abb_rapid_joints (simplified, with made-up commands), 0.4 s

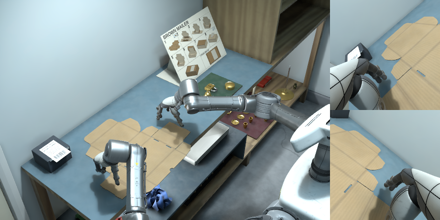R joints 61 41 -49 89 46 -80 50, 780 -193 59, -7 -1 -100, 100 3 -7, 104, tips 9 -10 133, 26 112 135, 6 113 135, -11 43 72. L joints 55 38 -38 91 43 -84 40, 768 206 59, -7 1 -100, -99 11 7, 89, tips 10 1 136, 26 -104 136, 6 -104 136, -11 -44 70. Torso joints 620. Base. Camera -102 887 1289, 49 -59 -64, -78 -63 -2
T_ROB_R: MoveAbsJ [61.3,41.1,-49.0,88.5,46.5,-79.9,49.8], v10, fine, tool0;
T_ROB_R: g_MoveTo 103.7;
T_ROB_R: Set_thumb [8.7,-10.1,133.0];
T_ROB_R: Set_index [25.9,112.3,134.9];
T_ROB_R: Set_middle [6.5,112.8,135.3];
T_ROB_R: Set_ring [-11.1,43.2,71.9];
T_ROB_L: MoveAbsJ [55.3,38.1,-38.2,90.7,43.0,-84.2,40.1], v10, fine, tool0;
T_ROB_L: g_MoveTo 88.9;
T_ROB_L: Set_thumb [10.0,1.0,135.5];
T_ROB_L: Set_index [25.6,-103.7,136.1];
T_ROB_L: Set_middle [6.4,-104.5,135.7];
T_ROB_L: Set_ring [-10.9,-43.5,70.2];
Set_torso [620.2];
Set_base [0.0,0.0,0.0];

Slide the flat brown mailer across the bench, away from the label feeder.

T_ROB_R: MoveAbsJ [59.8,40.4,-49.6,87.9,45.0,-78.2,49.9], v50, fine, tool0;
T_ROB_R: g_MoveTo 94.4;
T_ROB_R: Set_thumb [9.7,-5.1,134.0];
T_ROB_R: Set_index [25.9,107.0,135.0];
T_ROB_R: Set_middle [6.5,107.8,135.3];
T_ROB_R: Set_ring [-11.0,43.1,72.2];
T_ROB_L: MoveAbsJ [53.6,37.6,-38.8,90.2,41.5,-82.3,40.1], v50, fine, tool0;
T_ROB_L: g_MoveTo 91.4;
T_ROB_L: Set_thumb [9.5,0.7,134.5];
T_ROB_L: Set_index [25.8,-103.5,135.8];
T_ROB_L: Set_middle [6.4,-103.8,135.4];
T_ROB_L: Set_ring [-10.9,-43.3,70.4];
